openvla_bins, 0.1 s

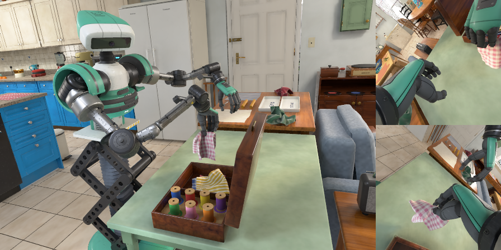R 79 31 1156, 9 94 32, 34 -33 88, 0, tips 15 38 125, 22 51 126, 4 49 125, -13 47 122, -28 49 109. L 193 -76 1285, 9 94 32, -63 -20 75, 48, tips 15 -16 124, 21 -78 125, 4 -78 125, -13 -79 122, -27 -80 109. Base. Camera 564, -9 -94 -32

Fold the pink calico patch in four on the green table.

134 130 124 128 131 129 0 128 128 128 128 128 128 128 128 128 128 128 128 128 128 128 128 128 128 128 128 128 127 128 128 128 128 128 128 128 128 128 128 128 128 128 128 128 128 128 128
